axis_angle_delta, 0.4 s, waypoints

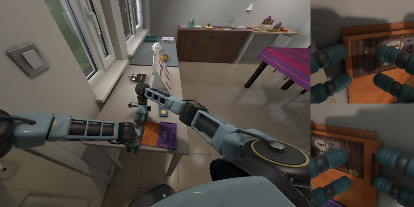R 501 -113 7, -39 26 -88, 73 -51 -47, 26, tips 19 -21 109, 19 21 109, -19 21 109, -19 -21 109. L 409 -53 4, 25 -17 -95, 78 -54 31, 27, tips 19 21 109, 19 -22 110, -19 -20 108, -19 21 109. Base. Head -25 46. Camera 127 -35 574, 63 -29 -72, -42 -91 0

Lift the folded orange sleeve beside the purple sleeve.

right position: 0.0 0.0 -0.1; rotation: 0.93 0.01 -0.37 0.3; gripper: 3.3; thumb: 0.0 -0.4 0.0; index: 0.0 0.4 -0.1; middle: 0.0 0.1 0.0; ring: 0.0 -0.4 0.0
left position: 0.0 -0.1 -0.1; rotation: -0.52 -0.36 -0.78 0.3; gripper: 2.7; thumb: 0.0 0.4 0.1; index: 0.0 0.4 -0.4; middle: 0.0 -0.7 0.2; ring: 0.0 0.4 0.1
base: 0.0 0.0 0.0
head: 0.1 0.0
